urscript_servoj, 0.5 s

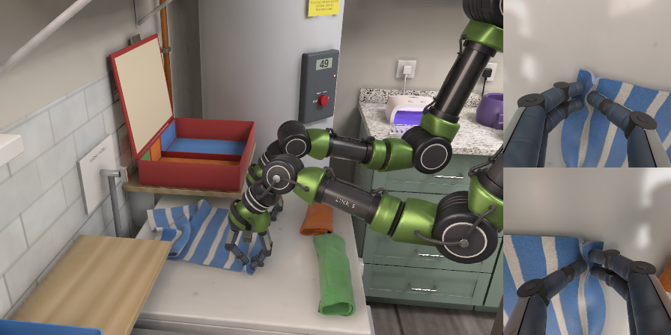R joints -14 11 92 -10 -65 -165, 589 -112 17, -1 0 -100, -100 0 1, 1, tips 0 -8 142, 12 9 144, -12 10 144. L joints -17 14 87 -12 -64 -162, 602 81 17, -1 0 -100, 100 -1 -1, 1, tips 0 8 142, 12 -10 144, -12 -10 144. Torso joints 670. Base. Camera 501 888 628, 11 -90 -42, -99 -13 1
servoj([-0.2442, 0.1969, 1.5996, -0.1717, -1.1289, -2.8792]) # right
rq_move(253) # right
set_thumb([0.000, -0.008, 0.142]) # right
set_index([0.012, 0.009, 0.144]) # right
set_middle([-0.012, 0.010, 0.144]) # right
servoj([-0.2999, 0.2497, 1.5272, -0.2088, -1.1136, -2.8231]) # left
rq_move(253) # left
set_thumb([0.000, 0.008, 0.142]) # left
set_index([0.012, -0.010, 0.144]) # left
set_middle([-0.012, -0.010, 0.144]) # left
set_torso([0.670])
set_base([0.000, 0.000, 0.0000])

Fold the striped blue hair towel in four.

servoj([-0.2486, 0.1938, 1.6232, -0.1836, -1.1328, -2.8781]) # right
rq_move(255) # right
set_thumb([0.000, 0.002, 0.139]) # right
set_index([0.012, 0.002, 0.141]) # right
set_middle([-0.012, 0.001, 0.142]) # right
servoj([-0.2995, 0.2308, 1.5718, -0.2075, -1.1200, -2.8249]) # left
rq_move(255) # left
set_thumb([0.000, -0.001, 0.138]) # left
set_index([0.012, -0.002, 0.142]) # left
set_middle([-0.012, -0.002, 0.142]) # left
set_base([0.000, 0.000, -0.0002])
